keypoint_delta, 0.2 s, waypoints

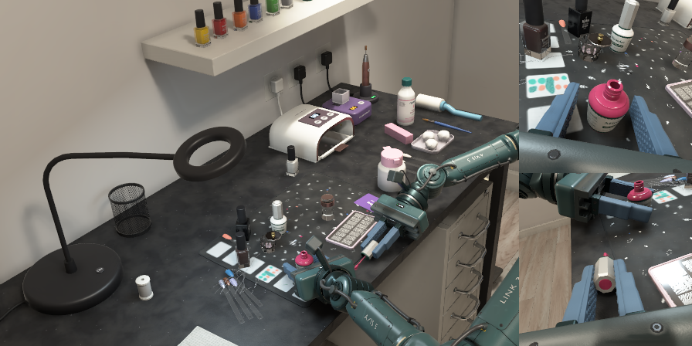R 166 803 1033, -69 33 -64, -68 0 73, 19. L 21 803 998, -37 33 87, 92 -1 40, 55. Camera 824, -4 50 86, 100 8 0

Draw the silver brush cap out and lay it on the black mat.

R500500500510501490491500510 L500500500500500500500500500
